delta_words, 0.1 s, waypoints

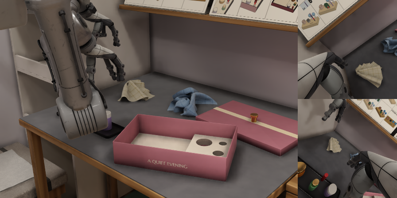R -162 424 1222, 3 100 1, 65 -3 76, 104, tips 9 -10 133, 25 112 135, 6 113 135, -11 113 131. L -183 375 1514, 0 100 0, -68 0 -74, 104, tips 9 10 133, 26 -112 135, 6 -113 135, -11 -44 71. Base. Camera 595, -1 37 93, 100 3 0

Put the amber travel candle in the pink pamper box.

R left 4 down 2 near 3 cw 2 tipleft 2t500500500i500500500m500500500r500500500 L right 0 tipaway 0t500500500i499500500r500500500 B500500500
